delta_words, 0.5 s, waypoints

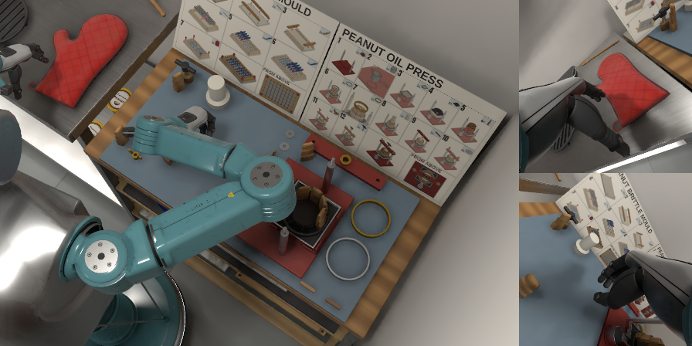R -144 1232 596, 18 98 -7, 52 -3 85, 19, tips 15 30 124, 24 64 125, 7 64 126. L -585 1265 787, 0 100 0, -42 0 -91, 96, tips 15 12 123, 21 -106 124, 4 -106 125. Base. Camera 1387, -1 92 38, 100 1 0

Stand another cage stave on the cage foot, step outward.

R left 94 down 25 away 11 tipnear 3 cw 16 tipright 3 open 1t500500500i500500500m500500500 L right 0 tipaway 0t500500500m500500500 B500500500
